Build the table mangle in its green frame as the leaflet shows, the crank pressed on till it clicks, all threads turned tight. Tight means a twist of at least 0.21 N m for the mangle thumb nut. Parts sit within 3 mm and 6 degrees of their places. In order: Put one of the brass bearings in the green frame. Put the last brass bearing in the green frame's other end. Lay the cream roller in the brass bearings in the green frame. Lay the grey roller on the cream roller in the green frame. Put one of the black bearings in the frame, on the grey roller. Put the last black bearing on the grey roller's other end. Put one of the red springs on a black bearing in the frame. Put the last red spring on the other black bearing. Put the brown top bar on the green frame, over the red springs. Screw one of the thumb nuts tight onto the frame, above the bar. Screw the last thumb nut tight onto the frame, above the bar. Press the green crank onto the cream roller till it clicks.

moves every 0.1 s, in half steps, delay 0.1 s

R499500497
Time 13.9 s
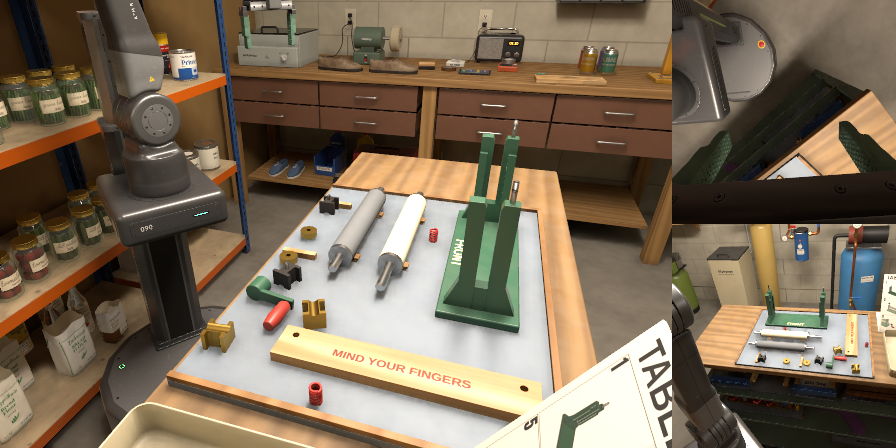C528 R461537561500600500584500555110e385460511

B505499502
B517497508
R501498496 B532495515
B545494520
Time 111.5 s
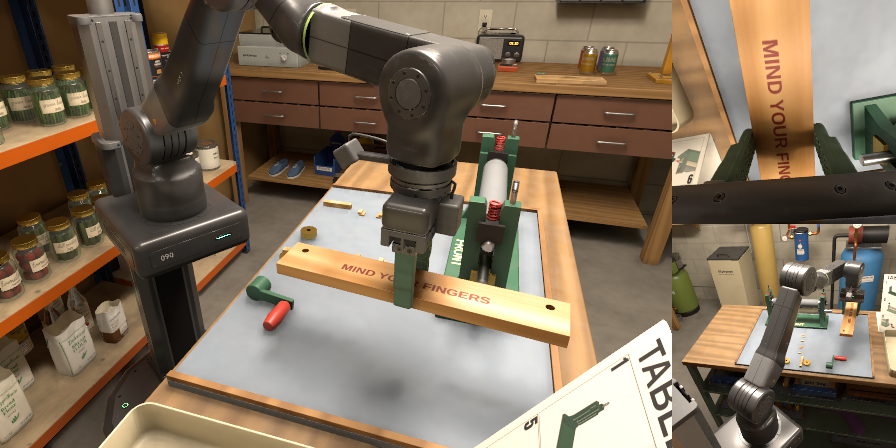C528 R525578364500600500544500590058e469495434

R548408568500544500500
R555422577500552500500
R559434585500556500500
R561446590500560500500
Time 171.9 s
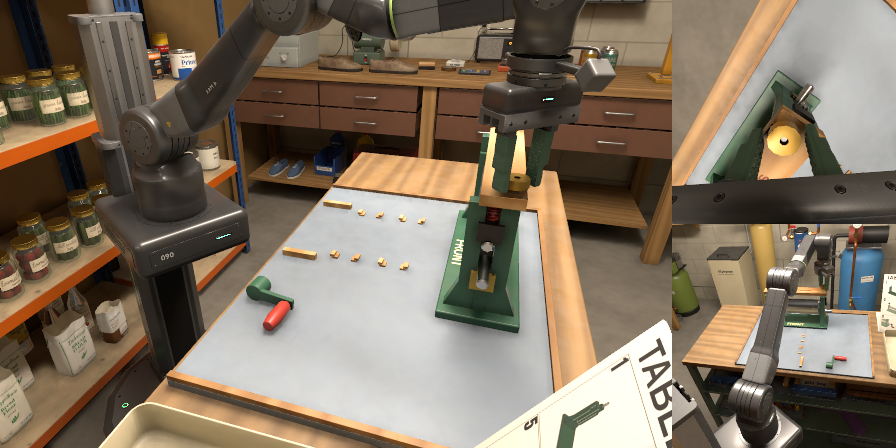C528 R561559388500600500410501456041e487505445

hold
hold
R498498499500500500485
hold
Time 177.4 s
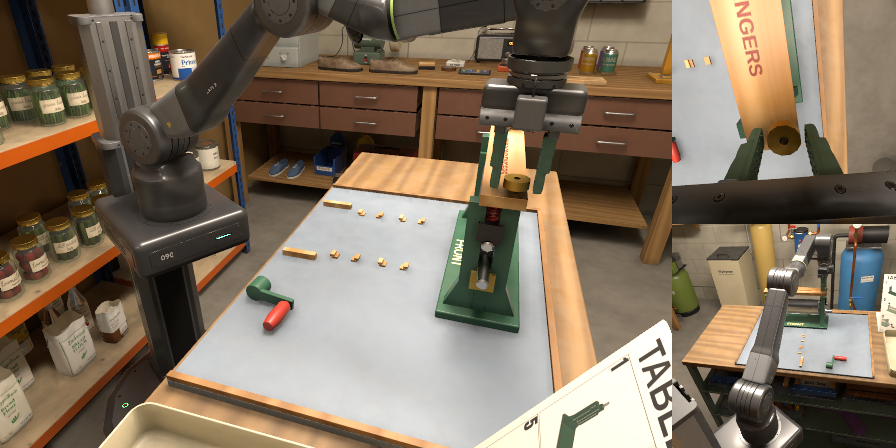C528 R560560388500600501596500471041e487505445

R497498501500388500500
R497498501500388500500
R496498501501388498500
R496498501501388498500
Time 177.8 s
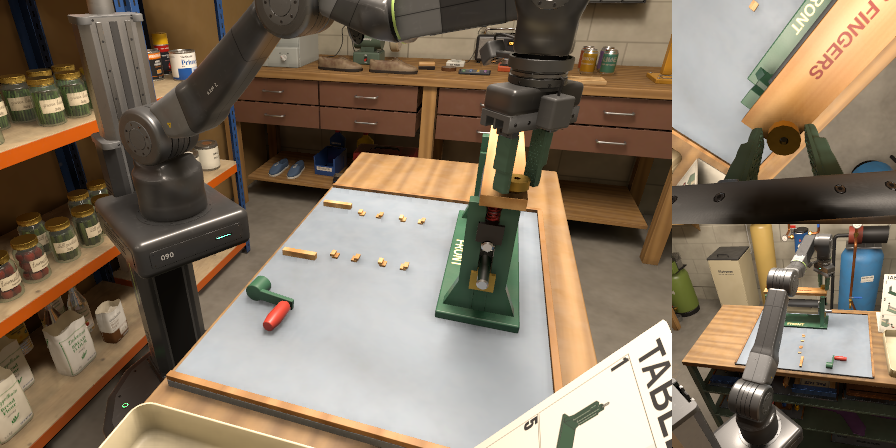C528 R561560388499600500585501553041e488506445

R496498499500388500500
R498498499500388500500
R497498501500388500500
R497498501500388500500
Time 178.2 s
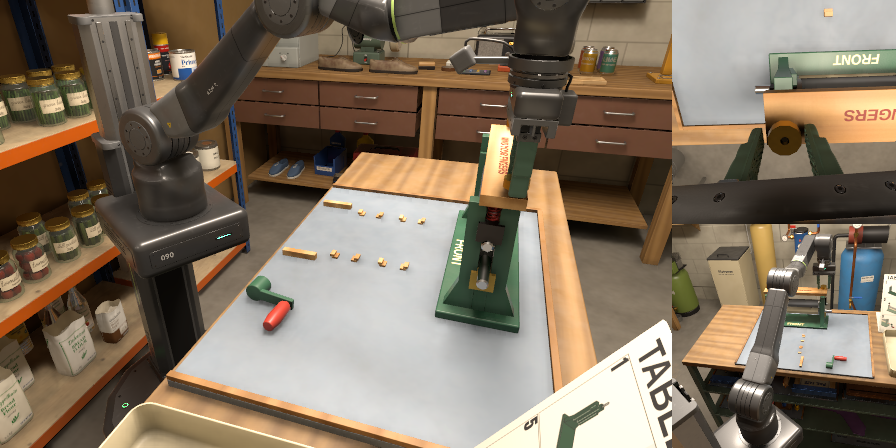C528 R560560388499600500506500600041e488506445

R497498501500388500500
R497498501501388498500
R496498501501390498500
R496498501500390500500
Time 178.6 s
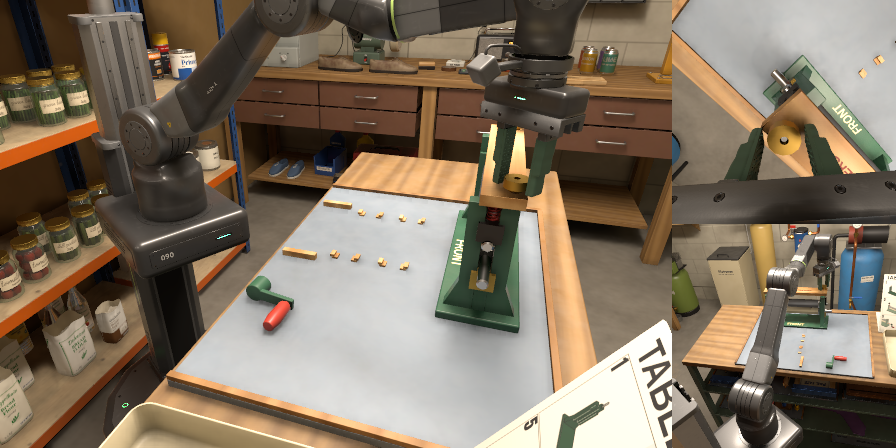C528 R561560388500600500430500571041e487505445

R497498501500388500500
R497498501500388500500
R496498499501388498500
R496498499501388498500
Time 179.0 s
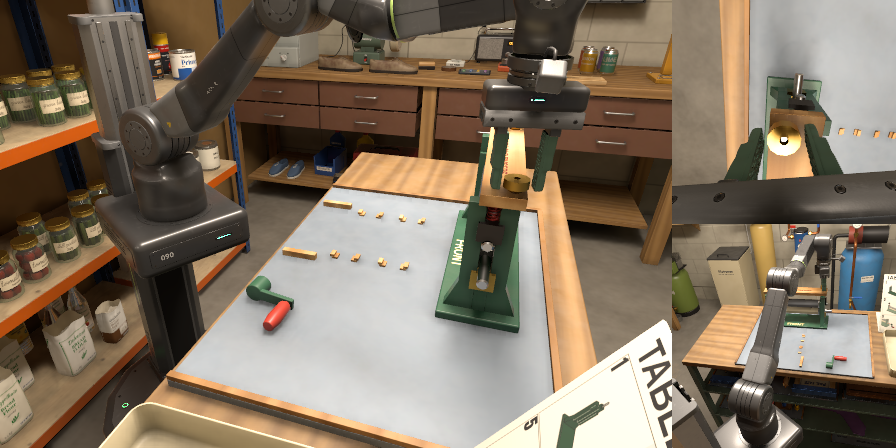C528 R561560388500600500400500495041e487505445

R497498501500396500500
R497498501500434500500
hold
hold
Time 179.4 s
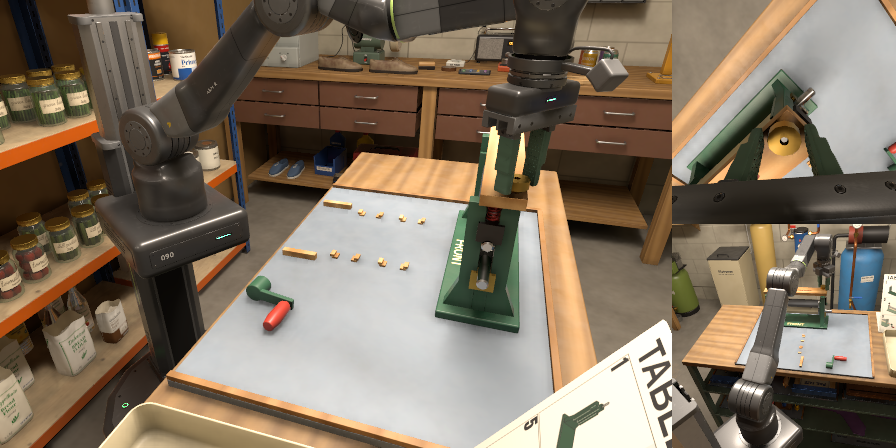C528 R561560388500600500415500447041e487505445

hold
R497498501500500500485
hold
hold
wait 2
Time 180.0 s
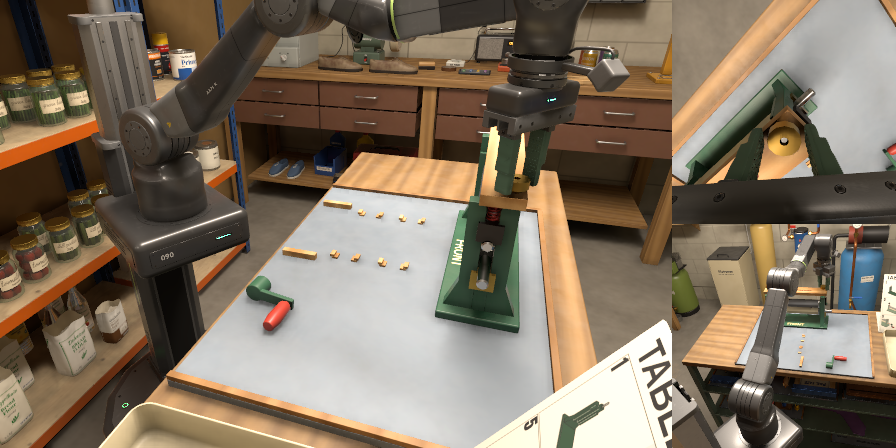C528 R561560388500600500415500447030e487505445

hold
R496498501499508497500
R496498501498548499494
R496498501500588500500
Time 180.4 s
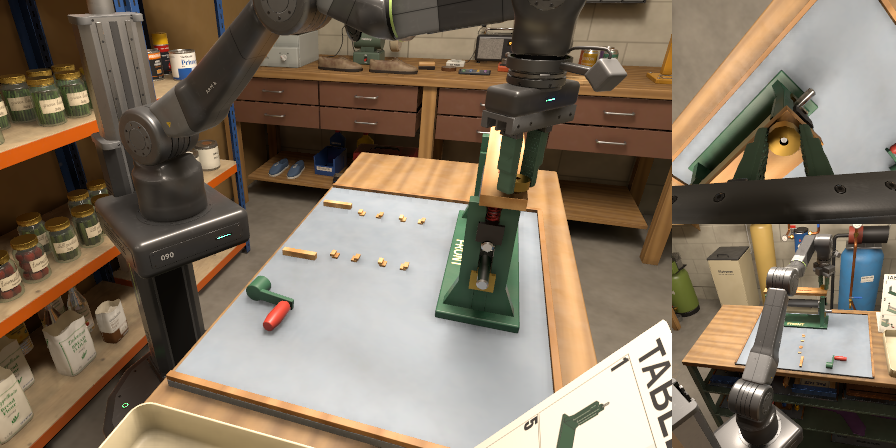C528 R561560388501600500412500453031e487505445

R496498501500608500500
R497498501500612500500
R497498501500612500500
R497498501500612500500
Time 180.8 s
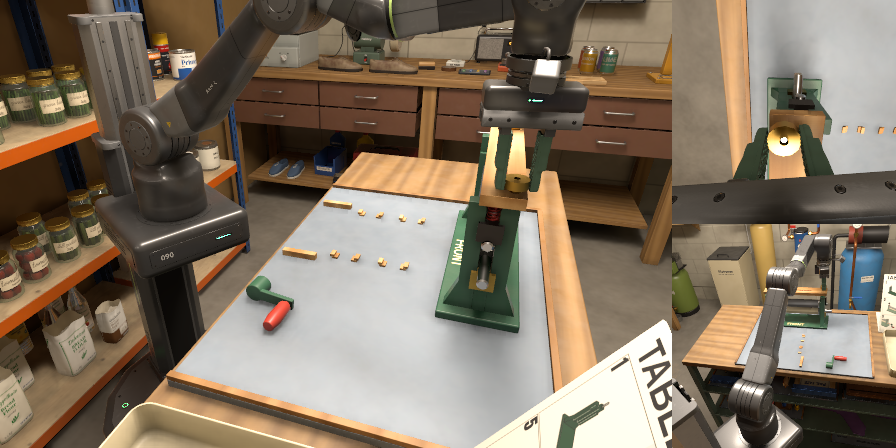C528 R561560388500600499405500531030e487505445

R497498501500612500500
R497498501500612500500
R497498501500612500500
R497498501500612500500
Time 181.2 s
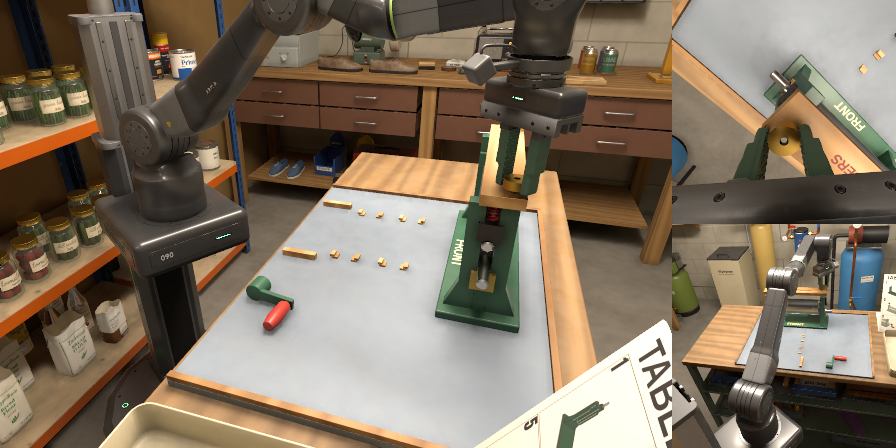C528 R560560388500600499460500592030e487505445

R497498501500612500500
R497498501500612500500
R498498499500612500500
R498498499500612500500
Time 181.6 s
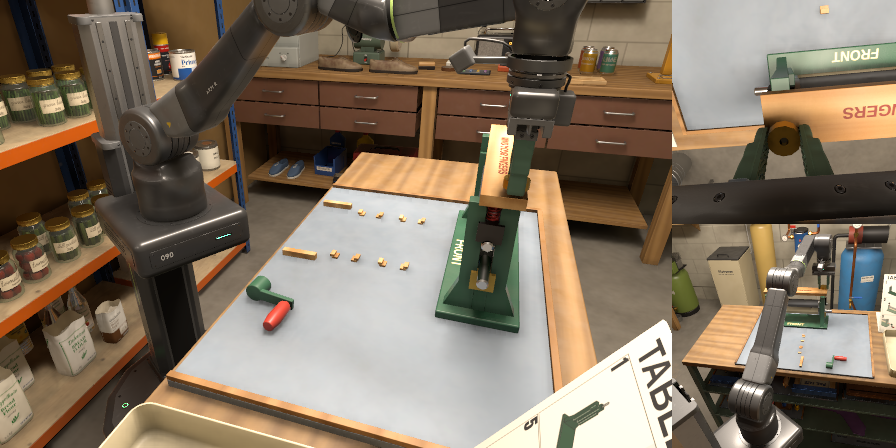C528 R560560388499600500542500591030e487505445

R498498499500612500500
R498498499500612500500
R498498499500612500500
R496498499500612500500
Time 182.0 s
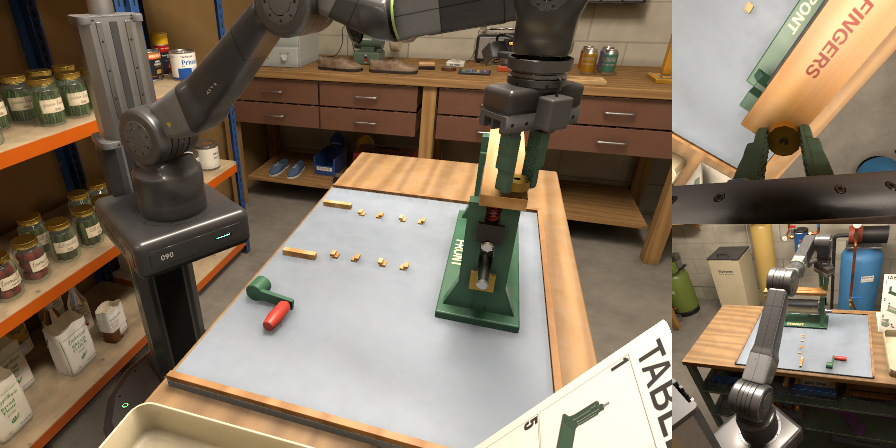C528 R561560388500600500598500518030e488506445

R496498499500612500500
R496498499500612500500
R496498499500612500500
R496498501500612500500
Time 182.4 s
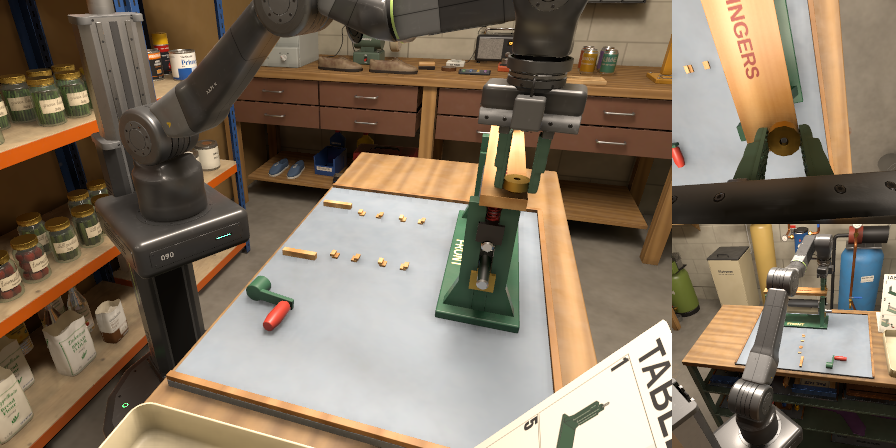C528 R561560388500600501579500439030e487505445

R496498501500612500500
R496498501500612500500
R496498501500612500500
R496498501500604500500
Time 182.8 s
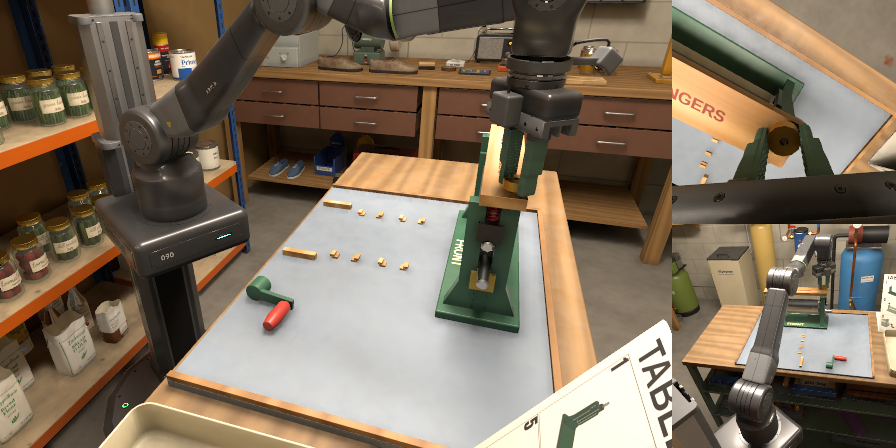C528 R561560388501600500517500401030e487505445

R496498501500566500500
R496498501500524500500
hold
hold
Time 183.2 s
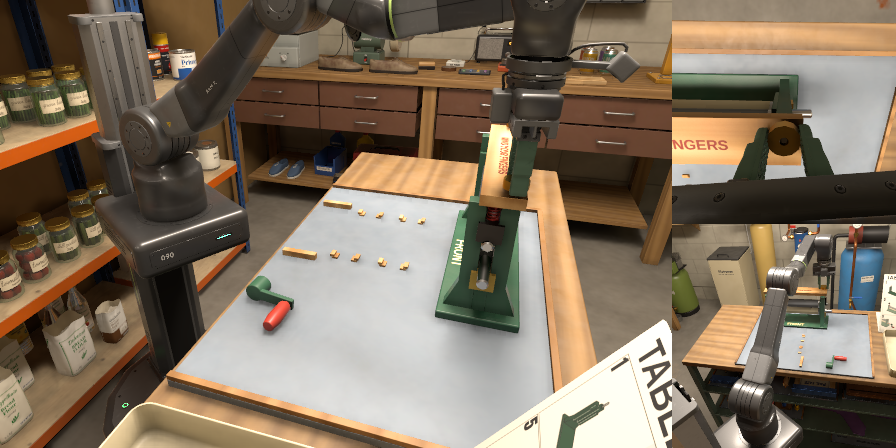C528 R561560388501600500477500403030e487504445

R496498501500500500511
hold
hold
hold
R497498501500490500500
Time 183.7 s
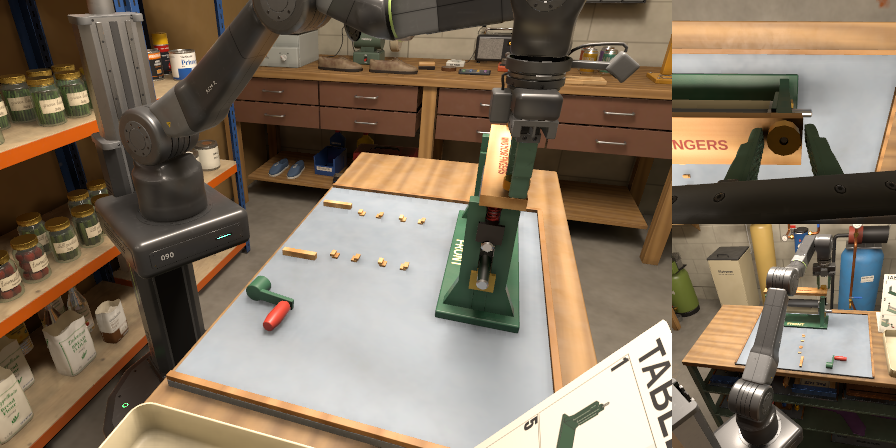C528 R560560388501600500477500403041e487504445

R497498501500452500500
R497498501500410500500
R497498501500392500500
R496498501500388500500
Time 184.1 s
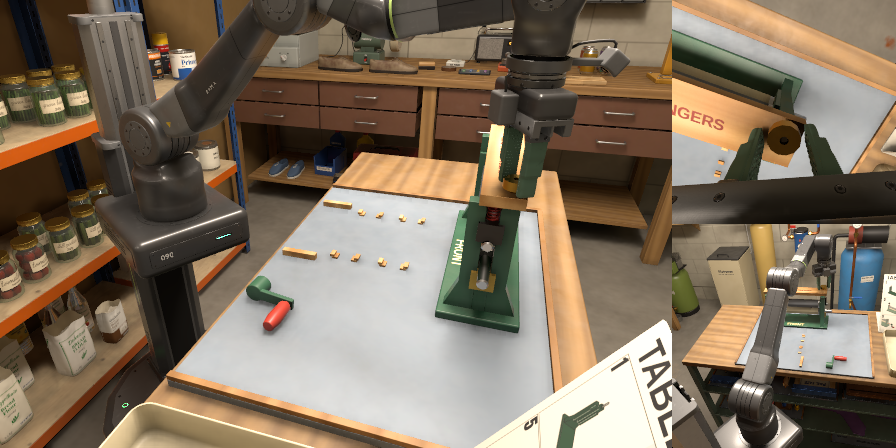C528 R561560388500600500522500402041e487505445

R496498501500388500500
R496498499500388500500
R498498499500388500500
R497498501502388501500
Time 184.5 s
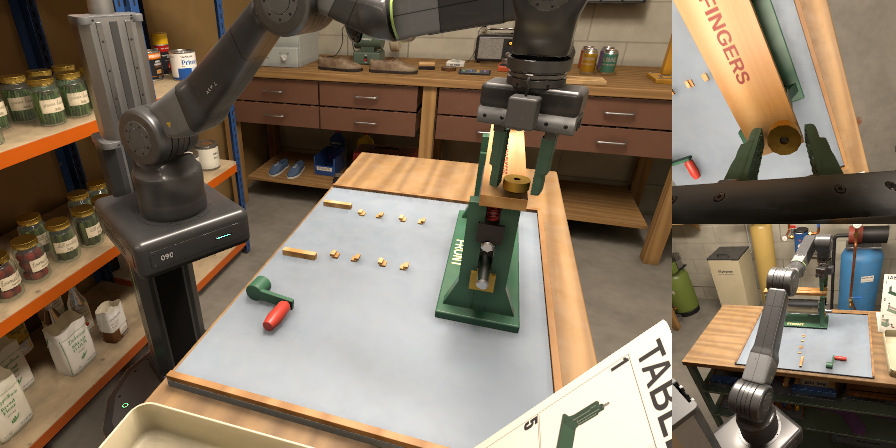C528 R560560388500600500588500452041e487505445

R497498501502388501500
R497498501501388498500
R496498501501388498500
R496498501500388500500
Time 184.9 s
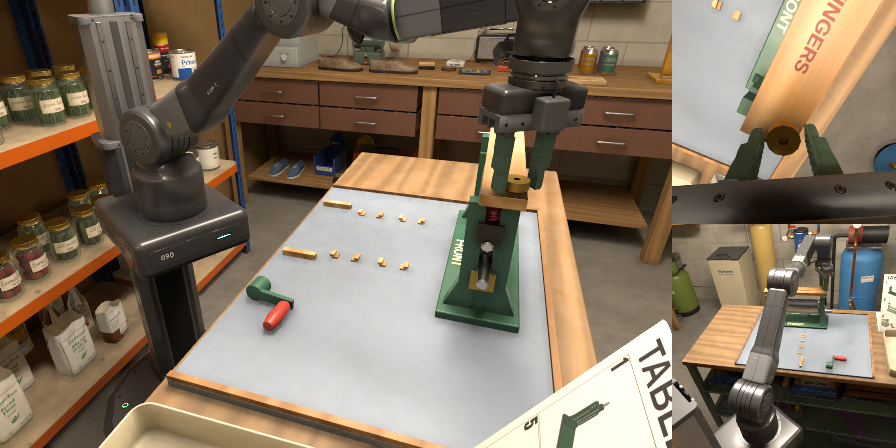C528 R561560388500600501594500534041e488506445

R496498499500390500500
R497498501500390500500
R497498501501388498500
R497498501501388498500
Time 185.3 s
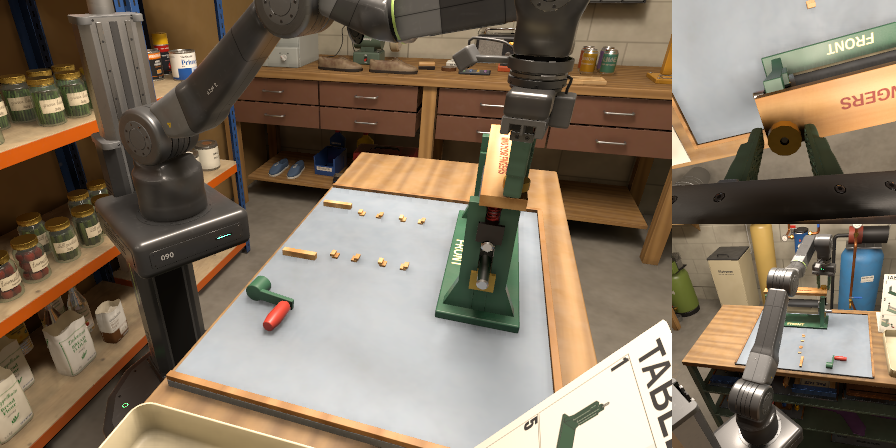C528 R561560388499600500538500593041e488506445

R496498499500388500500
R496498501500388500500
R497498501500388500500
R497496501501388498500
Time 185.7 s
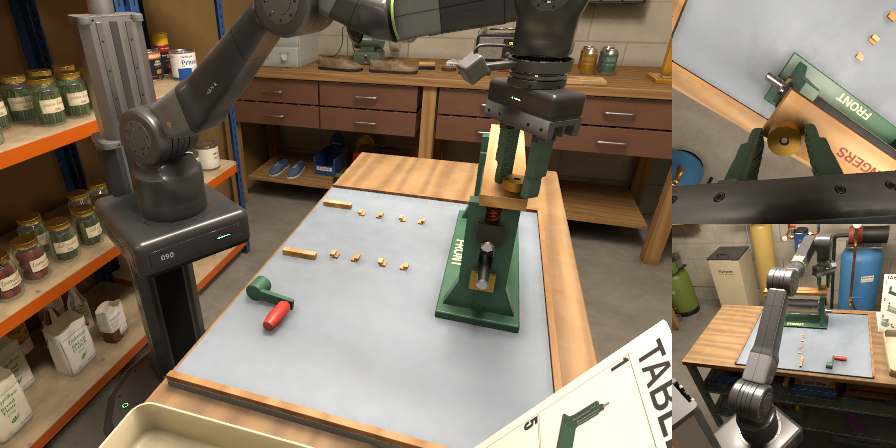C528 R560560388499600500446500584041e487505445

R497498501501388498500
R496498499500388500500
R496498501498388499500
R497500501501388498500
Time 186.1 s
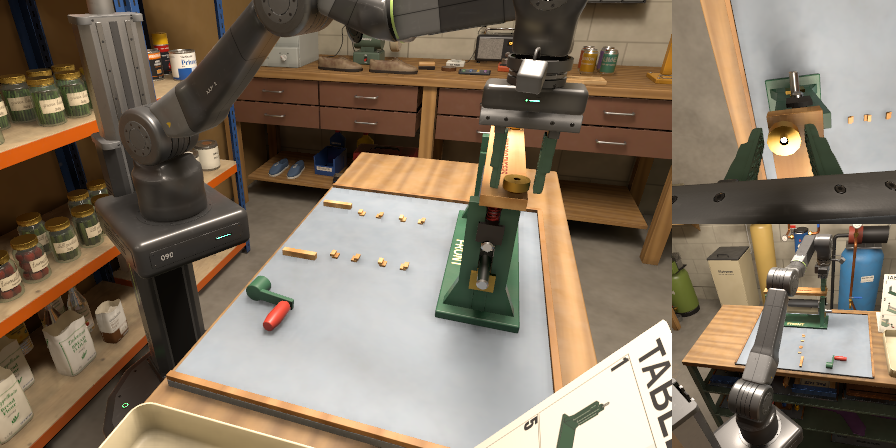C528 R561560388500600500403500526041e487505445

R497498501500388500500
R498498499500396500500
R497498501500436500500
R496498501501478498500
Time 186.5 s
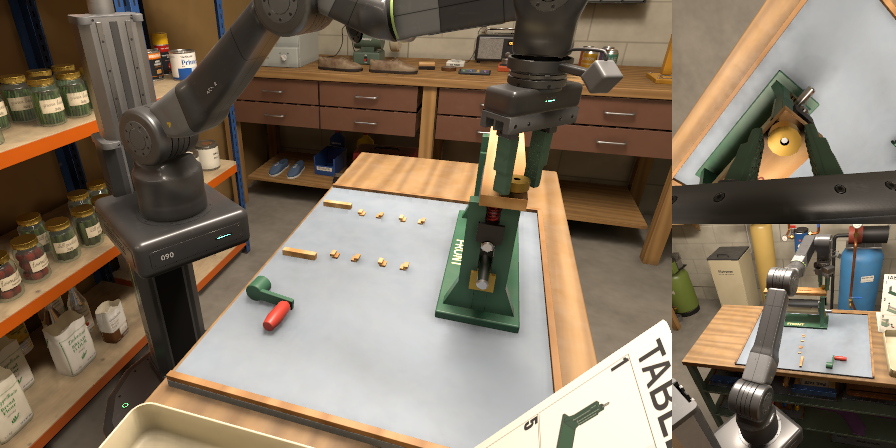C528 R561560388500600500413500451041e487505445

hold
R496496501500500500500
hold
hold
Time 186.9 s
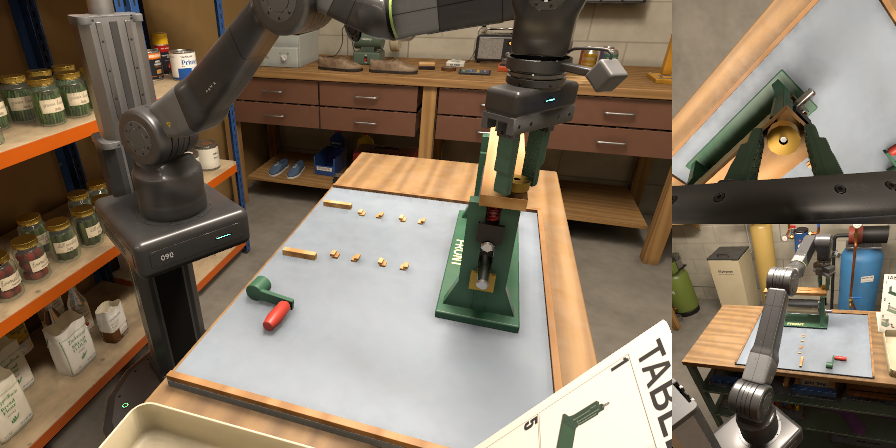C528 R561560388500600500415500447041e487505445

R497500501500500500485
hold
hold
hold
hold
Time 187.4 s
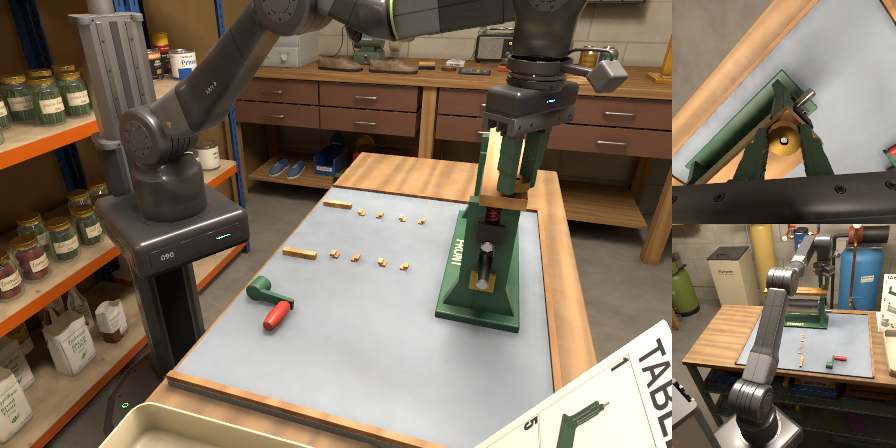C528 R561560388500600500415500447031e487505445

hold
R496496499500508500494
R496496499500548500500
R496496499500590500500
R497496501498608499500
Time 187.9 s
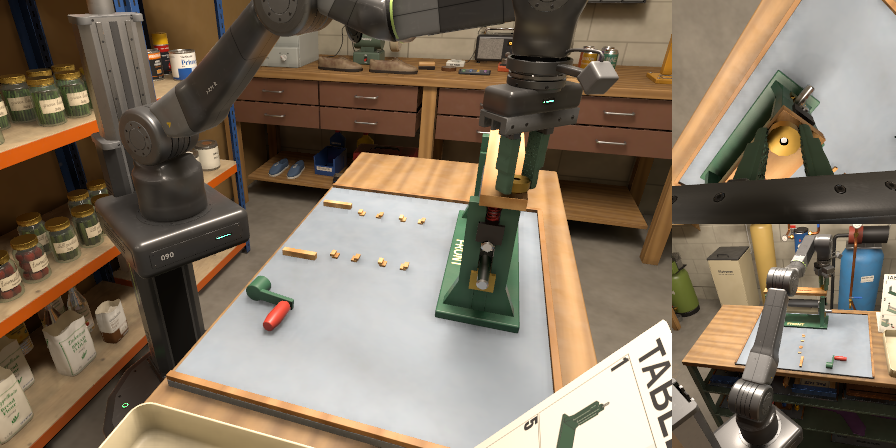C528 R561560388500600500405500469030e487505445

R497496501498612499500
R496496501500612500500
R496496501500612500500
R496496499500612500500
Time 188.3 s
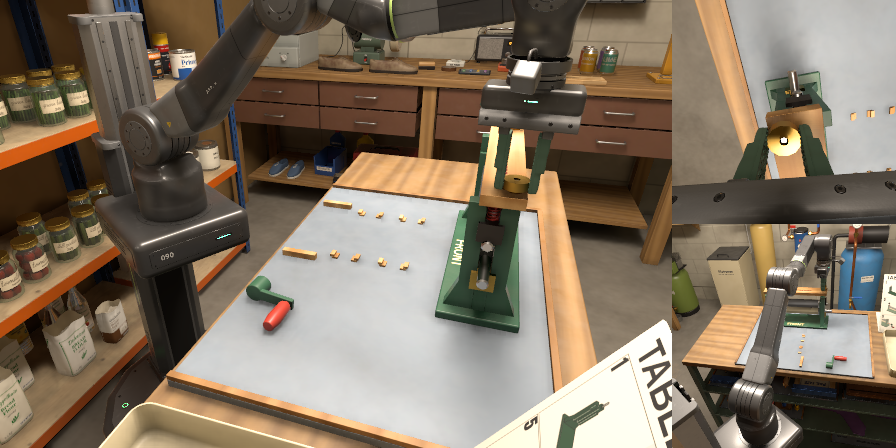C528 R561560388500600500414500550030e487505445

R496496501500612500500
R496496501500612500500
R496496501499612502500
R496496501499612502500
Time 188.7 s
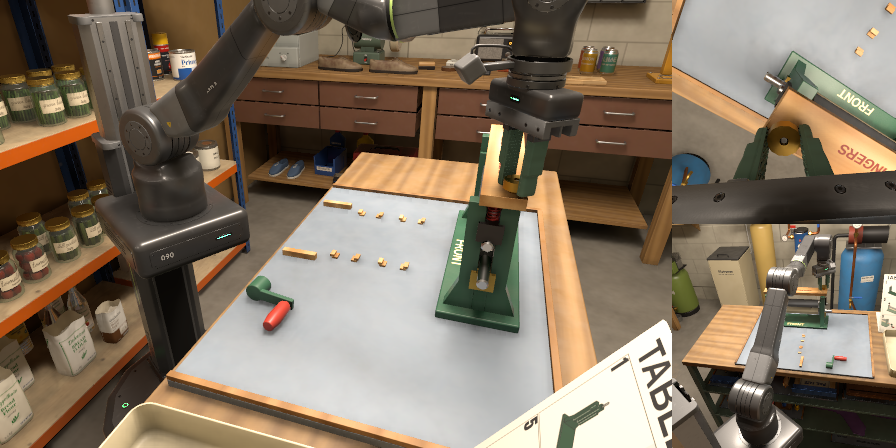C528 R561560388500600500480500598030e487505445

R496496501500612500500
R496496501500612500500
R496496501500612500500
R496496501500612500500
